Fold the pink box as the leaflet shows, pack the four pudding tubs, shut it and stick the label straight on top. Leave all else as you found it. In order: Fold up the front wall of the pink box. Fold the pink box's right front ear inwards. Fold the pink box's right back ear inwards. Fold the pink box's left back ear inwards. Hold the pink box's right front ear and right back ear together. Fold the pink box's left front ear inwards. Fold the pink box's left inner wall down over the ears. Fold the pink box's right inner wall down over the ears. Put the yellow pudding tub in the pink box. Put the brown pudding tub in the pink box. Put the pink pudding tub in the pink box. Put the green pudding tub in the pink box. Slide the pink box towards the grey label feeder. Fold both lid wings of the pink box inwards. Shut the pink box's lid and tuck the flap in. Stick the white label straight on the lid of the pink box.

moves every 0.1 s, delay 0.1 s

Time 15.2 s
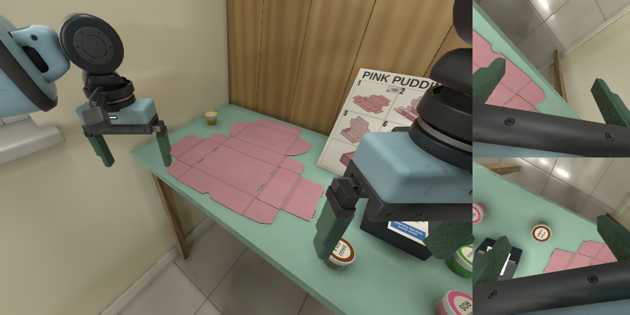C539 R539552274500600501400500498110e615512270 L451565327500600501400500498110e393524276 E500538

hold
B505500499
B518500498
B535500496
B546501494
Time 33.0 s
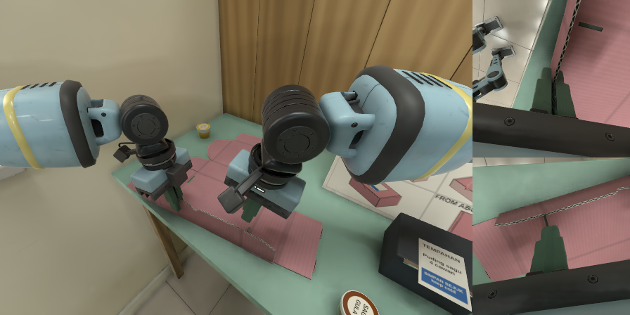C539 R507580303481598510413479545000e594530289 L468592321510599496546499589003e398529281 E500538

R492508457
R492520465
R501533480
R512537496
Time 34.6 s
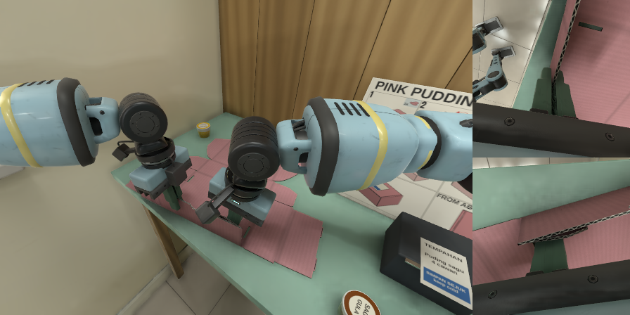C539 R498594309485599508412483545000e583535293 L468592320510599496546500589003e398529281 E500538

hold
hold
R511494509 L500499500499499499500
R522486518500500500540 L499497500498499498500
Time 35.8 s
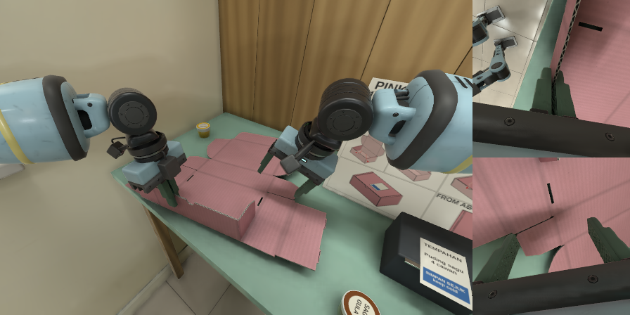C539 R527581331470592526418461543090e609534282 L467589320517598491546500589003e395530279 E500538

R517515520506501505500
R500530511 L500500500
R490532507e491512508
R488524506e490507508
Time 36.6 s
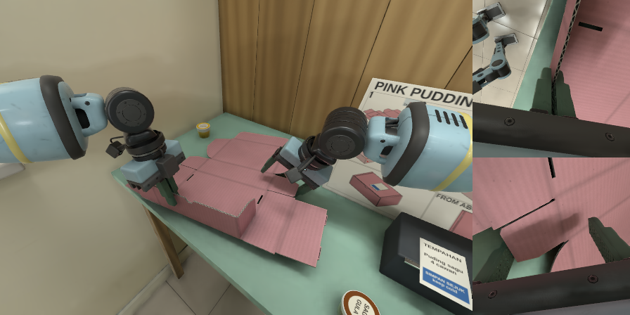C539 R528591341465588533421454541091e612542281 L466589321519598490546500589003e395531279 E500538

R493482504497500493500
R492485504496500492490 L501502499500500501500
R489489505495500492500 L502503499501501502500
R488495507495500492491 L502504499502501503500
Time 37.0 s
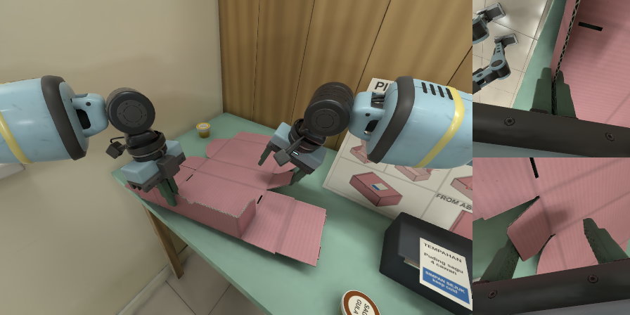C539 R525585342475593529417464542079e605537285 L467589321518598491545500589003e395531279 E500538

R486501508495500491500 L502505499502501504500
R486505508495500490490 L501505499502501504500
R486509507496500490500 L501505499502501504500
R487511506496500491500 L501504499502500504500
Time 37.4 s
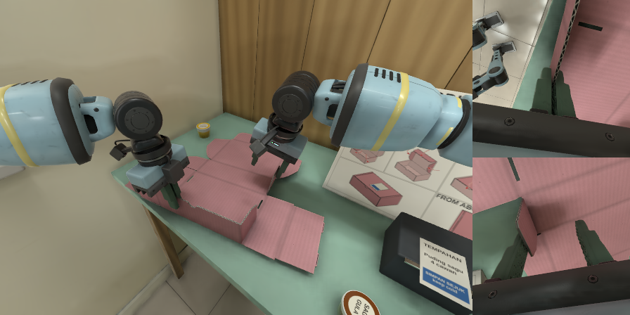C539 R519585346488597521413480545060e591534290 L467591320513599494545499589003e397530280 E500538

R486512507496500492500e466499508
R484511509496500492500 L501501499
R483512509497500494500
R485515507498500495500
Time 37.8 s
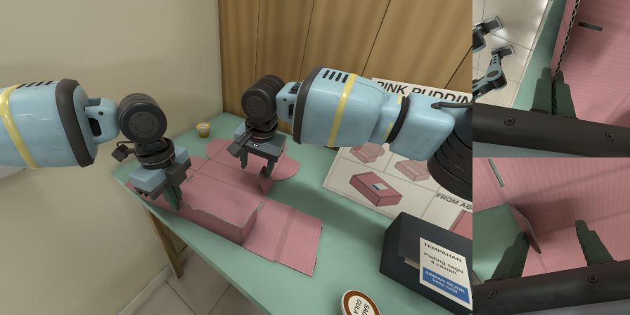C539 R513590349500599515411493545060e576534294 L468592320510599496545499589003e398529280 E500538

R488517506
R489517506
R492515505
R495513503 L500500500
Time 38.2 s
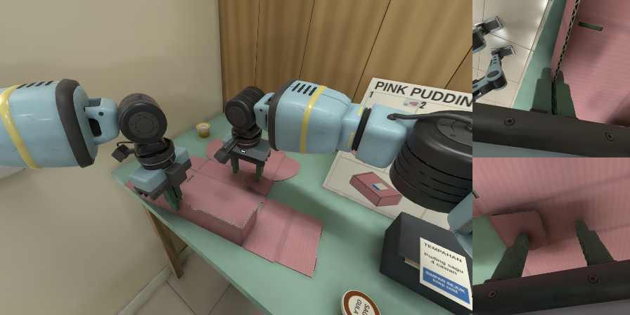C539 R507597351504599514411497545060e565538295 L468592320510599496545499589003e398529280 E500538

R498507501
R500503499
R505494496497500502500
R512483492494500503490
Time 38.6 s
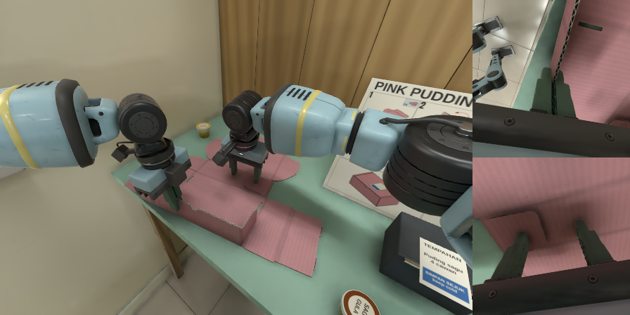C539 R507598351504599513411497545060e564540295 L468592320510599496545499589003e398529281 E500538

R520480487492500503500
R525486483490500503500e527493497
R526495483489500504500e527497497
R525501484491500503460
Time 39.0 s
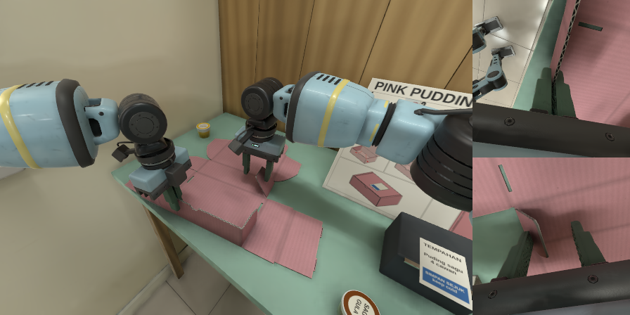C539 R516592346499600501411499546050e572537295 L468592320510599496545499589003e398529281 E500538

R521503487494500502460
R515500491498500501464
R508500495
hold
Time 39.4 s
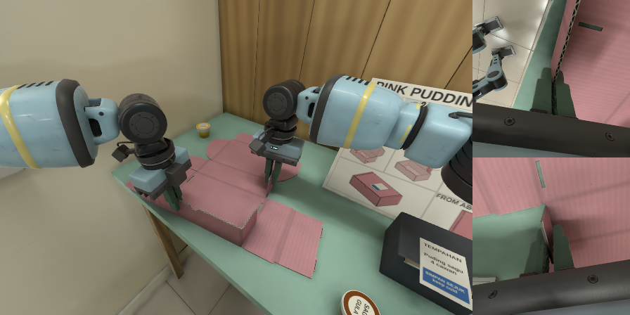C539 R524592341496600494411499545003e583538293 L468592320510599496545499589003e398529280 E500538

hold
hold
R505500499499501499500 L503500500499501501500
R508500498 L506500500
R507500498500501500500 L505501500
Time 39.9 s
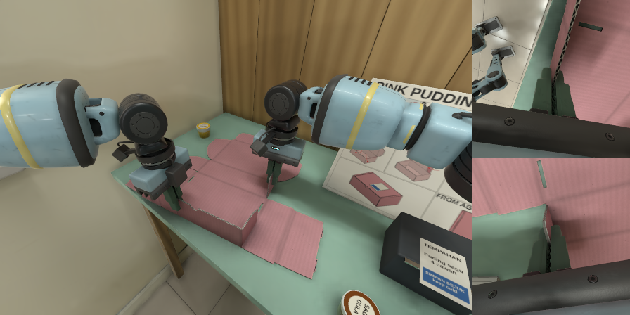C539 R525592341497600494411500546002e584538293 L468592320510599496546499589003e398529281 E500538

hold
L500500500500500500500
hold
L500500500500500500519
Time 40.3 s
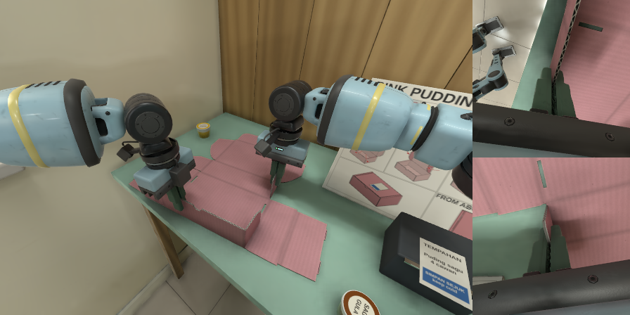C539 R526592340496600494412499547002e586538292 L470592320510599496547499588003e399530281 E500538

hold
hold
hold
L499497501
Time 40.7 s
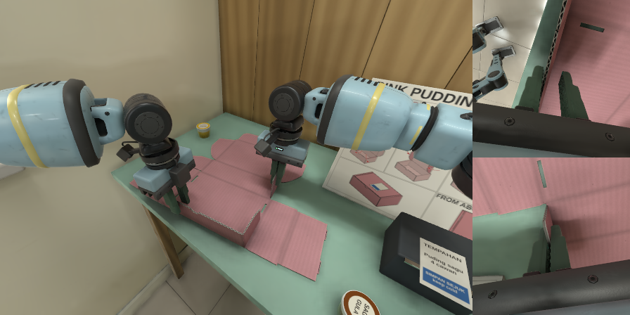C539 R526592340497600494412500547002e586538292 L470592320510599496547499588022e399530281 E500538

L496482504
R500500500501500499500 L492468509500499501538
R499499498505499497500 L491470514500493502500e503483497
R498497497510499495500 L493481517501486504500
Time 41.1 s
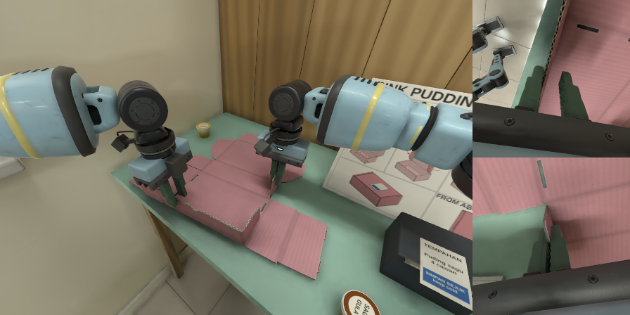C539 R526592340497600494412500547002e586538292 L468585322509599496546500589029e399527281 E500538

R498497496512500494500 L494490520502482505500
R498497496512500493500 L493494522501481505539
R498497496513500493500 L494496524501481504500
R497497496513499493500 L495498523500482502500
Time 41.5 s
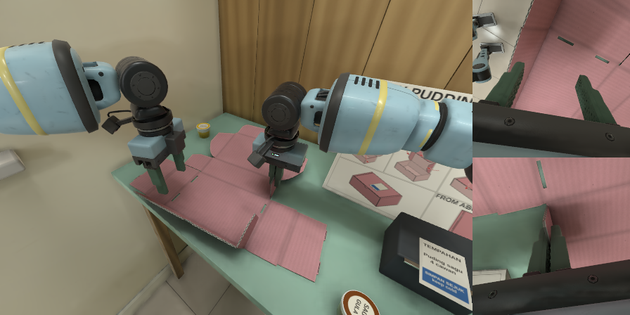C539 R525591338505599510412500547002e587534292 L465579330504600498524501597074e403523282 E500538

R498497496513499493500e496487499 L497501520499483498500
R497499496513500493500 L498503519497483494500
R497498496513500493500 L499504518497483492500
R497498496513500493500 L500505518497483492500e503507503
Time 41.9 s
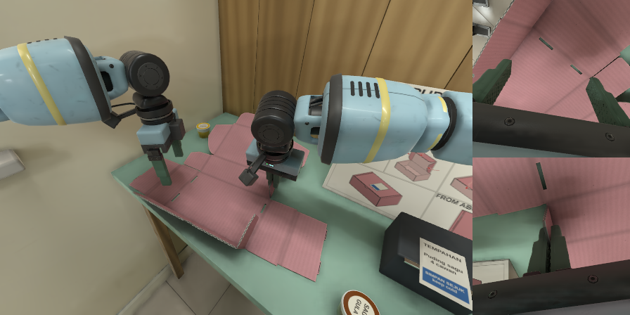C539 R524590336514595528412499547002e587529291 L463579339507600497497503600096e407524284 E500538

R498499495513500492500 L500505518497483492500e503507503
R497500495513500492500 L500505517496483491500e503509504
R497499495513499493500 L499506517496483491500
R497500495512499493500 L500506518497483491500
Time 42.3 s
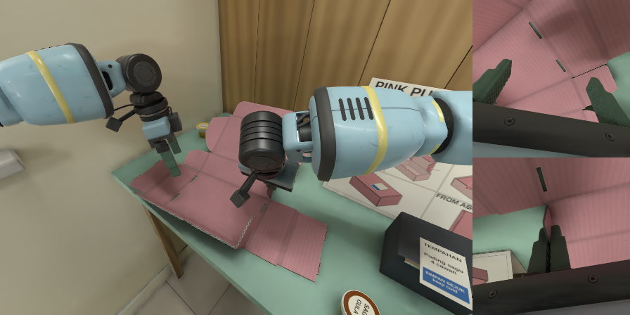C539 R523589334524586545412500547002e583526291 L463581347520598495473510596096e408528285 E500538

R499500497507500495500 L501506518497483492500
R500500500503500498500 L500505518497483492500
L500505518496483491500
L500505518496483491500
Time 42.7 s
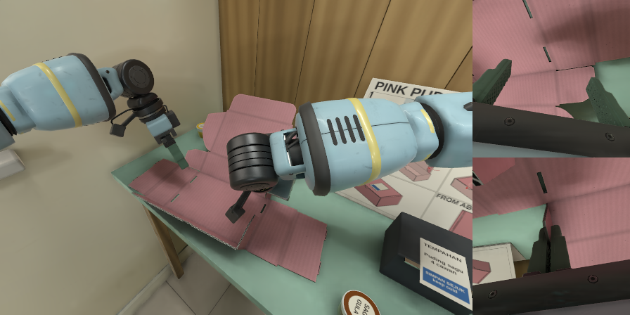C539 R522589333528579554411500547002e580525291 L463583354534594497451520585096e409533287 E500538

L500506517497483492500
L500506516497485492500
L500503511498491495500
hold
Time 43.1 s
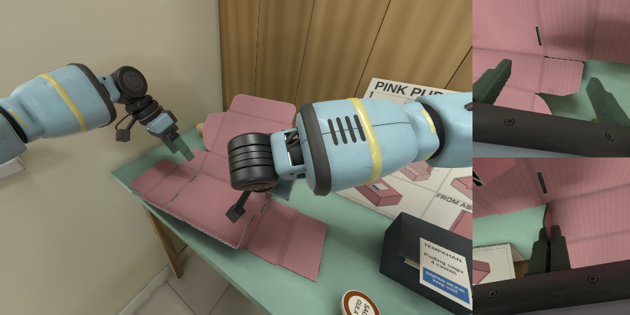C539 R522589333528579554411500546002e580525291 L463585362546589502436531570096e411538288 E500538

L500499500501499500500
hold
L499500500500500500500
hold
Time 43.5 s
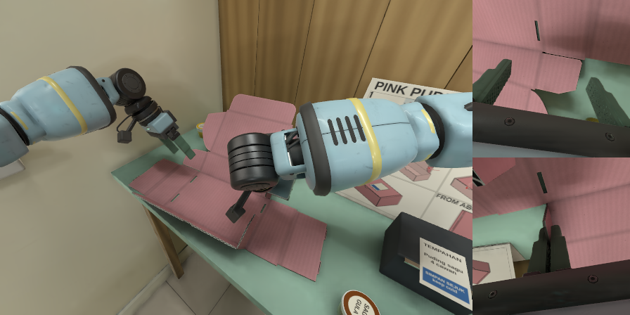C539 R522589333528579554411500546002e580525291 L463586363547588504434532568096e411539288 E500538

hold
L507509504
L512518508
L514522509e521509507
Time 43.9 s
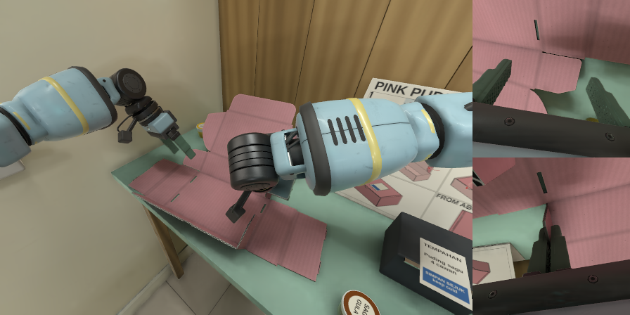C539 R522589333528579554411500546002e580525292 L464587363547588503434533568096e412539289 E500538

L512517507500500500497
R500500500 L509507501
L505499495501499501492
L502495493502496504500
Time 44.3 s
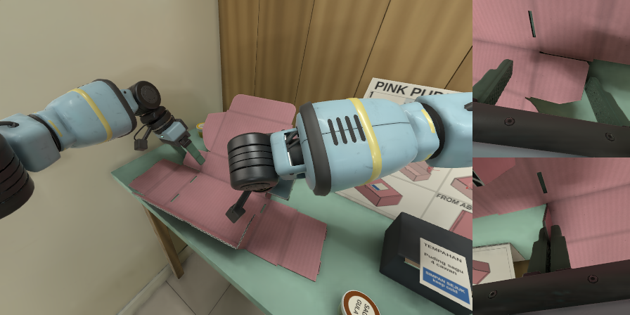C539 R522589333528579554411500546002e580525291 L469594366547588503434533568093e419542291 E500538

L501493492504493508491
L502491488505491509500
L504489484504492508490
L505489483504493507500
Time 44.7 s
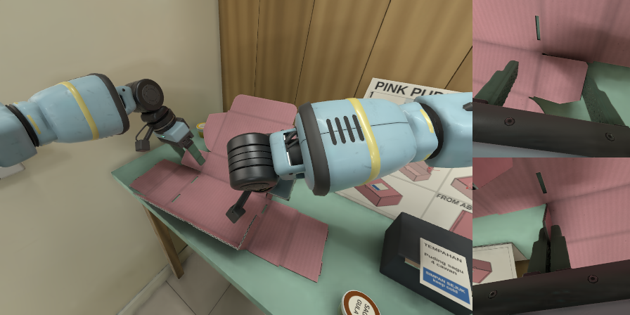C539 R523590333529579553412501547002e580525291 L469591363537592512425522562080e412536288 E500538

L507490484504493507489
L511490484504492508500
L515491483504492508500e509474497
L519494484502495505500
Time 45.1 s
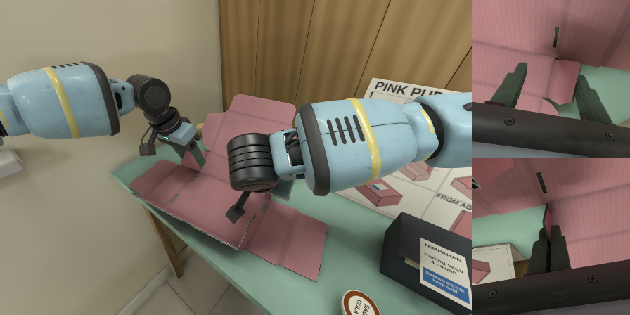C539 R522589333528579554411500546002e580525291 L472587356525594522416509554060e409526285 E500538

L521498486500499501494
L521503490498502497500
L520505494498504495494
L519508498497505495500
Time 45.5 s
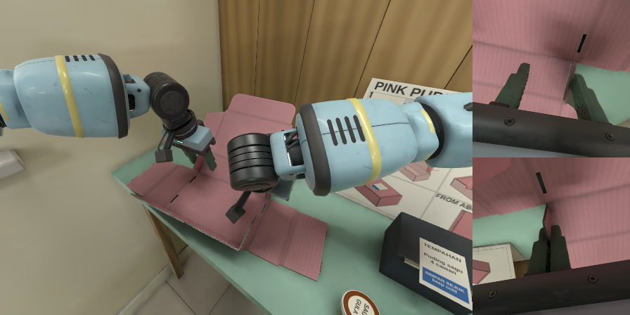C539 R522589333528579554411500546002e580525291 L481585350521595524414506551054e413522285 E500538

L517510501497505496496
L515513504498504496500
L512513507499503496500
L509512507499502498500e510508504
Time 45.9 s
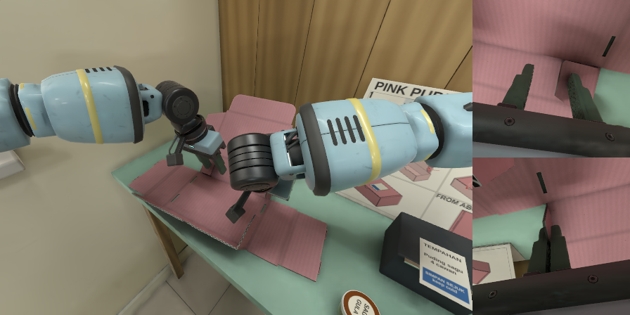C539 R522589333528579554411500546002e580525291 L488590350529594519419514557044e416528288 E500538

L507509505
L504504503
L500500501500500501506
L492492497497498505500
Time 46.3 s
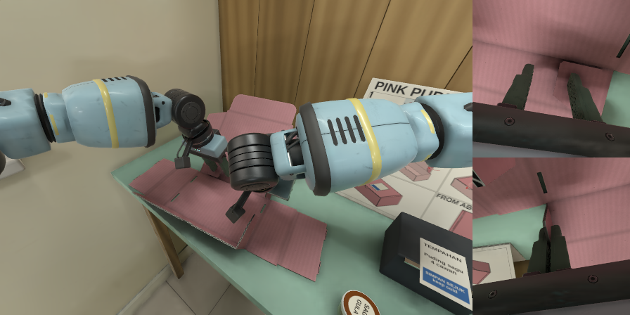C539 R522589333528579554412499547002e580525291 L491593352531594517420516558044e419530290 E500538

L484486495495497510500
L482486497493496512500
L483491500491496512500
L484496507490497512500
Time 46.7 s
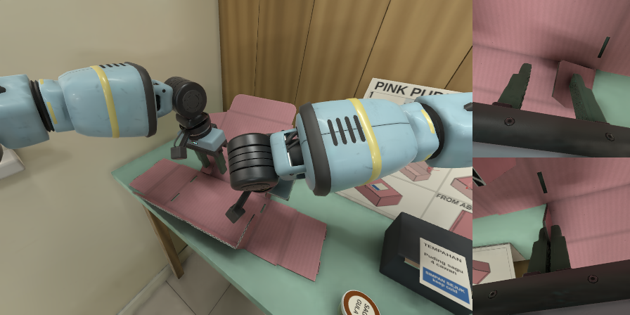C539 R522589333528579554412499547002e580525291 L486589351519598512416510554050e422526289 E500538

L484500512490497512500
L485502514491497511500
L487503515493497509500
L488503513495498507460
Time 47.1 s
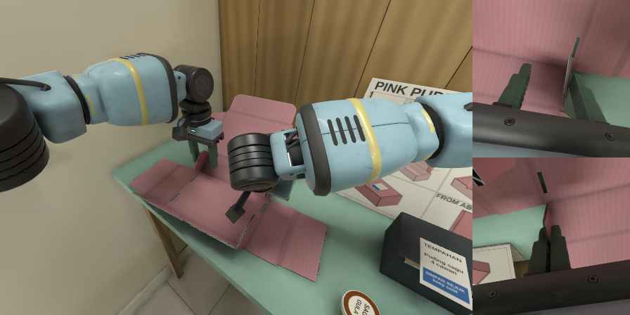C539 R522589333528579554411499547002e580525291 L479588355502600498413503549050e436529292 E500538

L487501511497499504460
L488500508499500501460
L492500504500500500500
hold
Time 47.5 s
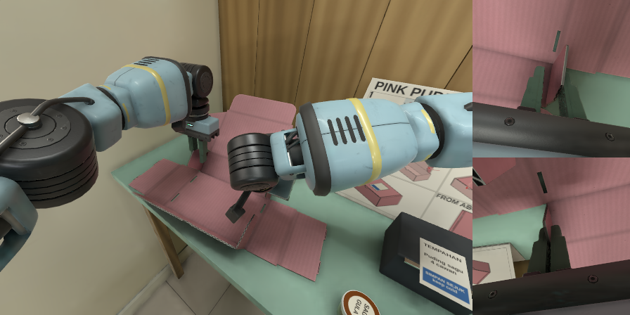C539 R522589333528579554411499546002e580525291 L474589359496600492412500547012e447535292 E500538

hold
L500500501
hold
hold
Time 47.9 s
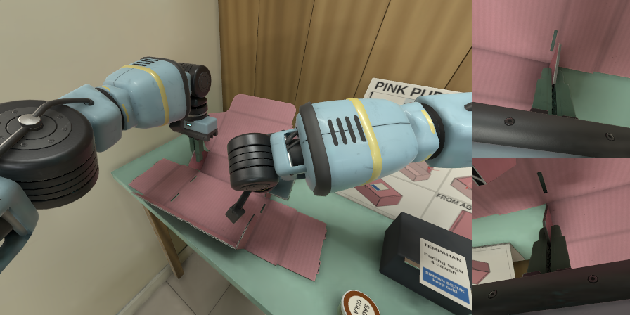C539 R522589333528579554411499546002e580525291 L473589360496600492412500547002e447535292 E500538

R500500500500500499540
R500500500500500499540
R500500500501500500540
R500500500501500500528
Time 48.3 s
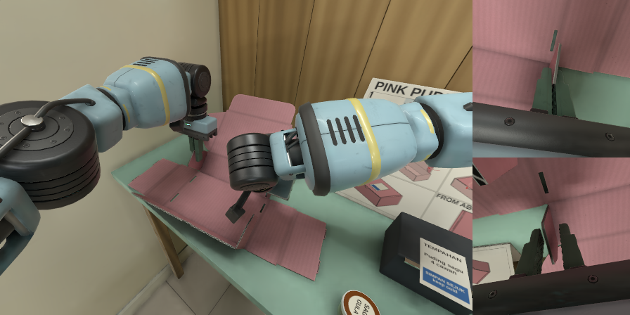C539 R522589333528579554411500546029e580525291 L473589360496600492412500547002e447535292 E500538

hold
hold
hold
R498499496 L499500501504500498500
R494497490500501500500 L499500498508500496500
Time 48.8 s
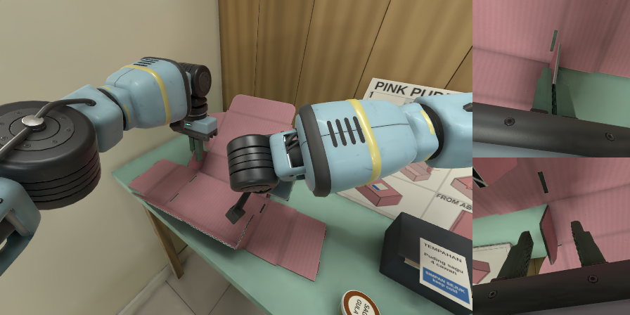C539 R522589333528579555411499546050e580525291 L473589360496600491412500547002e447535292 E500538

R491495487 L497499496510500495500e454476496
R489496483 L497500495511500494500
R486500475e486496501 L497501494513500492500
R482506469e482498502 L497502493515500491500
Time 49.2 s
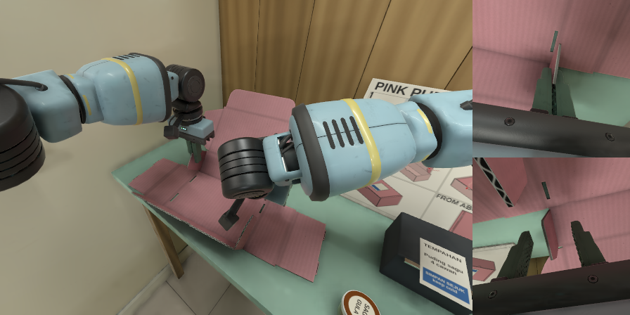C539 R519588328529579555412499547050e577525292 L472589358501600504412499547002e431527291 E500538

R482512469e478504503 L497502493516500490500
R486518474e481510504 L497502493516500490500
R491522483e487512504 L498503493516500491500
R497520494e493512503 L498504494516500491500
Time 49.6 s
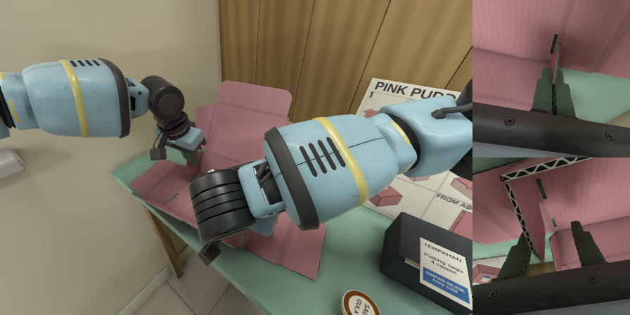C539 R513593315529579555412500547050e569526293 L471589356514595527411500546002e412522285 E500538

R503513504e499506501 L498504494516501491500
R506505511e505502500 L497504494516501491500
R508503515 L498505494516501491500e472512488
R509504517 L499506494516501491500e472523490
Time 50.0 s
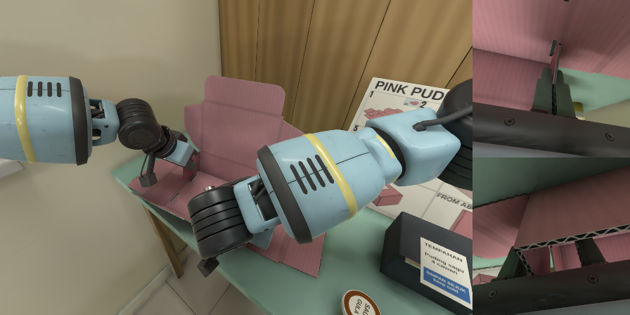C539 R512597315528579554412500547050e569528293 L469590353525583549411500546002e399521279 E500538

R510505517500500499500 L499507495516501491500
R508506514 L500505496513501492500
R505504508 L500502498507500495500
hold
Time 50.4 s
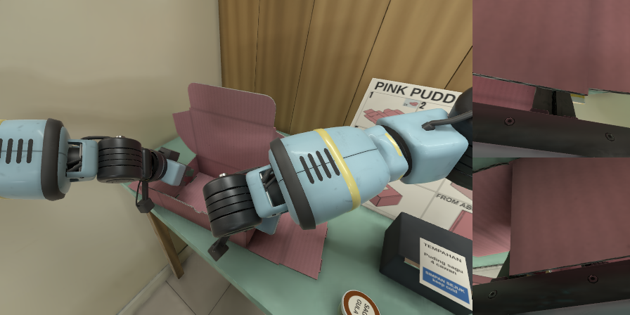C539 R516599321528579554412500547050e572529293 L469593351535567565412500547003e389531275 E500538

hold
R501502502501500499480
hold
hold
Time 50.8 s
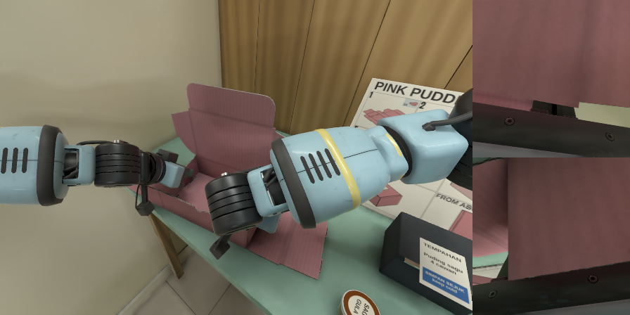C539 R516599322529579554412500547045e572529293 L468593351535566567411500546002e388532274 E500538

hold
R500502501500501500484
hold
hold
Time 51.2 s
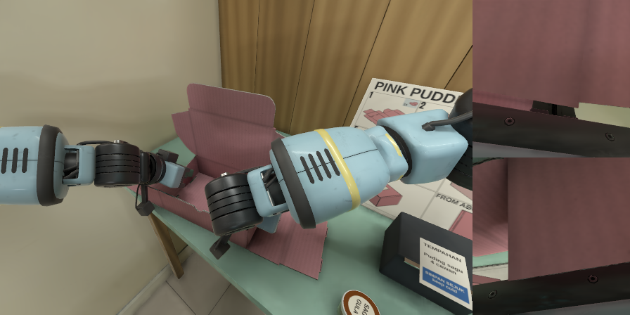C539 R516599322529579554412500547016e572529293 L468593351535566567411500546002e388532274 E500538

hold
R500502501501500499486
hold
R501503501
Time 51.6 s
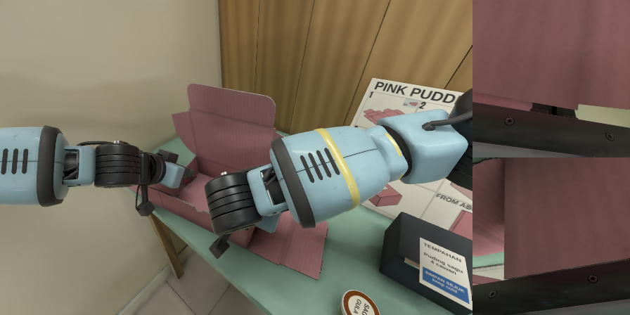C539 R516598322529579554412500547006e572529293 L469593351535566567412500547002e388532274 E500538

hold
hold
hold
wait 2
R504502512501494499500 L498501497500494500500
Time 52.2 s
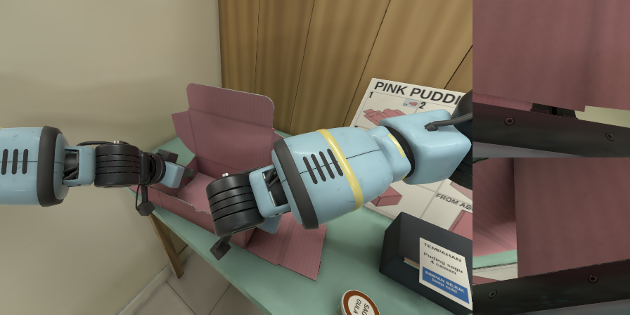C539 R516599321528579554411499546003e573529293 L468593351535565567411500546002e388532274 E500538

R507502522501486499500 L494501494500486500500
R509502527501483499500 L494501491500483500500
R508502527501484498500 L495501491500483500500e506502505
R506502527501484498500 L496501490501483500500
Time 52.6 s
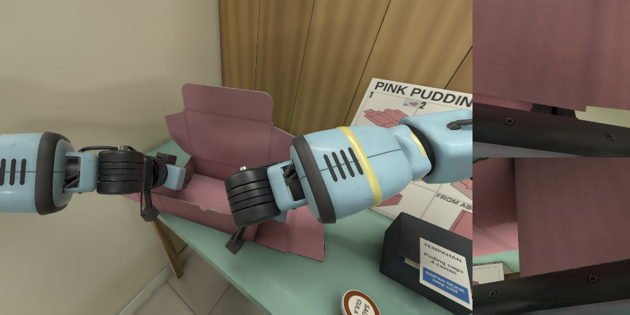C539 R518599328517579558405499530003e580529292 L466593349523566572405500530002e388534275 E500538

R505503527501484499500 L497501489501483500500
R504503527501483499500e514501496 L498501489501483500500
R503503525501485499500e513500496 L499501489501485500500
R502503517501491499500 L500501493501491500500
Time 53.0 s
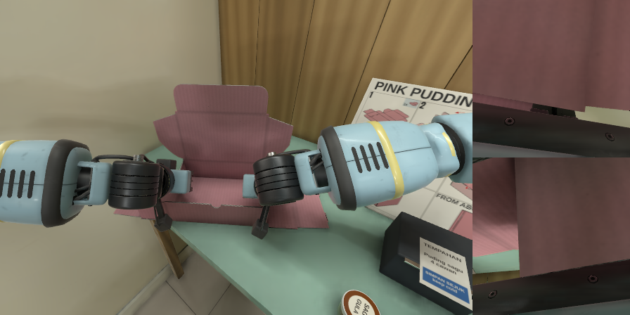C539 R519598338501579561400499504003e589529290 L464592345503565576400500504002e392535278 E500538

hold
hold
hold
L501501500500500500522
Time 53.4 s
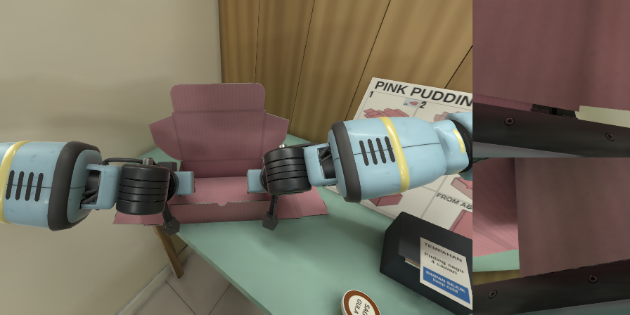C539 R520598342496579561400499494003e592529289 L464592343497565576400501495002e395535280 E500538

hold
hold
hold
L500494494
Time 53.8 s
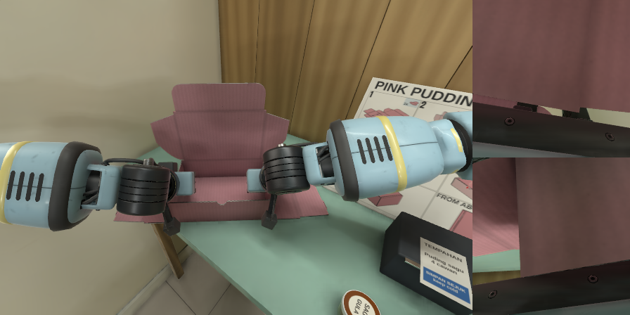C539 R520598342497580560400499495003e591529289 L464592342497565576400501495024e395535280 E500538

L500483481e496489495
L500477473498500500476e492483492
L499479472495500499500e492484491
L498485478490500498500e492487491
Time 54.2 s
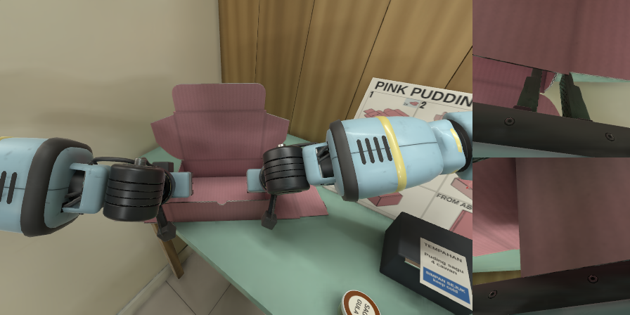C539 R520598342497580560400499495003e591529289 L464587336497566575400501496019e393531278 E500538

L498490484485501497500e493487491
L498494488483501496500
L498495488482501495500
L497495488481501495500
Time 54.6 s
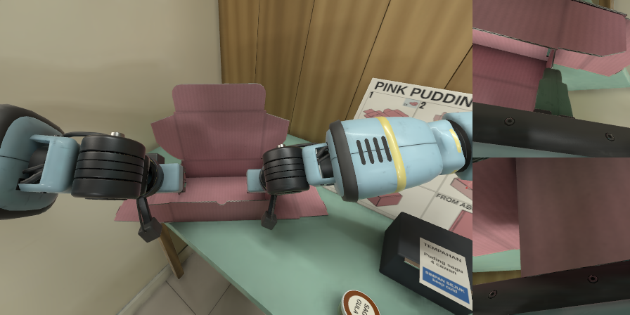C539 R520599342497580560400499496003e591529290 L464582328501579562400504496000e389526274 E500538

L497495488482501495500
L497496488482500496500
L497497488482500496500
L498496488482501496500
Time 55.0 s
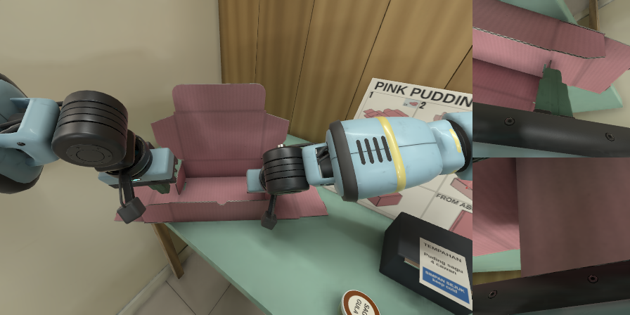C539 R520599342497580560400499496003e591529290 L462580322508592538401510495000e387525272 E500538

L498496488482501495500e500501500
L498496486482501495500
L499497484483501496500
L500499476488501497500
